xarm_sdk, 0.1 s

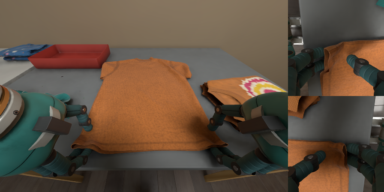R 274 -166 826, 25 5 -97, -97 0 -25, 33, tips 0 -25 146, 12 24 147, -12 24 147. L 272 133 827, 25 -4 -97, 97 2 25, 33, tips 0 26 145, 12 -24 146, -12 -23 146. Base. Head 0 45. Camera 189 0 1045, 71 0 -71, 0 -100 0
right.set_servo_cartesian([274.1, -166.2, 825.7, -165.5, 2.6, -89.5])
right.set_gripper_position(220)
right.move_thumb(0.0, -25.5, 145.6)
right.move_index(11.5, 24.3, 146.6)
right.move_middle(-11.5, 24.0, 146.5)
left.set_servo_cartesian([272.5, 133.1, 827.0, 165.4, 2.5, 90.5])
left.set_gripper_position(219)
left.move_thumb(0.0, 26.0, 145.2)
left.move_index(11.5, -24.0, 146.3)
left.move_middle(-11.5, -23.2, 146.4)
base.move(0.0, 0.0, 0.0)
head.move(-0.1, 45.0)

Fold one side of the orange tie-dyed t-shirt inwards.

right.set_servo_cartesian([274.3, -166.1, 826.0, -165.5, 2.6, -89.5])
right.set_gripper_position(272)
right.move_thumb(0.0, -28.8, 145.6)
right.move_index(11.5, 27.7, 146.6)
right.move_middle(-11.5, 28.5, 146.4)
left.set_servo_cartesian([272.8, 133.2, 827.3, 165.4, 2.5, 90.5])
left.set_gripper_position(275)
left.move_thumb(0.0, 29.5, 145.3)
left.move_index(11.5, -28.4, 146.4)
left.move_middle(-11.5, -28.4, 146.5)
base.move(-0.2, 0.1, 0.0)
